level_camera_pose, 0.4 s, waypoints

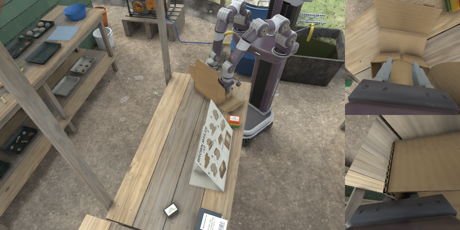R 114 1260 1380, -48 84 -26, 62 12 -77, 19. L 267 1208 1196, -1 100 -1, -82 -2 -58, 52. Base. Camera 1288, -6 76 65, 100 8 0
R529815595452584474562512423019 L567802549499600499418498442052 B500500500

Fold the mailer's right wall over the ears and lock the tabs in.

R528817595451583474562513422017 L567804549500600499418499442053
